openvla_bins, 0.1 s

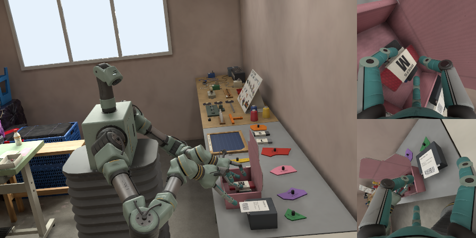R 201 258 1420, 80 35 49, -43 90 5, 117, tips 0 -15 146, 80 46 142, -80 47 142. L 304 277 1703, 87 46 15, 48 -82 -29, 64, tips 0 15 146, 45 -26 147, -46 -26 147. Base. Camera 934, -11 -94 -32

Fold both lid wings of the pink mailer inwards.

128 128 128 128 128 128 209 128 128 128 128 128 128 128 128 128 126 121 125 128 128 128 115 128 128 128 128 128 128 128 128 128 128 128 128
